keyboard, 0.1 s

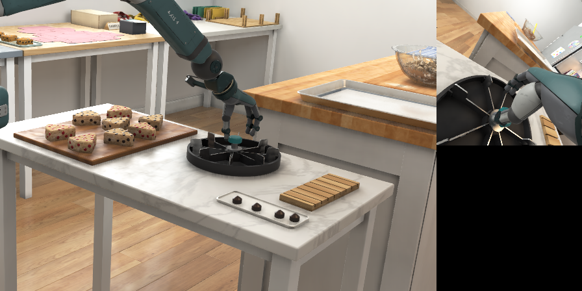R 97 464 1619, 10 99 8, 79 -13 59, 57, tips 19 6 124, 24 78 126, 6 78 125. Base. Camera 534, 2 30 95, 100 -8 0

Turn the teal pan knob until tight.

> d5 s2 x15 thumb -1 2 0
